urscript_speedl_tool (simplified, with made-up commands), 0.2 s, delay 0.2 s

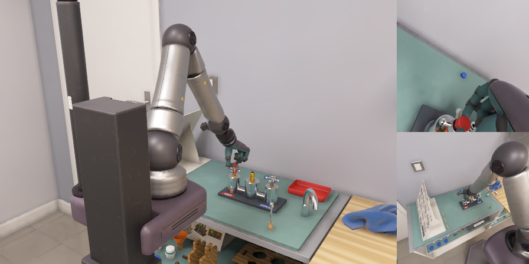R 139 592 1340, 0 100 0, 71 0 70, 8, tips 18 31 107, 18 62 108, 6 45 63, -10 42 56, -22 42 51. Base. Camera 724, 0 32 95, 100 1 0

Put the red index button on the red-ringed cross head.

speedl(in_tool([0.000, 0.000, 0.000, 0.00, 0.00, 0.00]), a=5)
rq_move(213)
set_thumb([0.000, -0.027, 0.005])
set_index([-0.001, 0.025, 0.001])
set_middle([0.000, 0.000, 0.000])
set_ring([0.000, 0.000, 0.000])
set_little([0.000, 0.000, 0.000])
set_base([0.000, 0.000, 0.00])
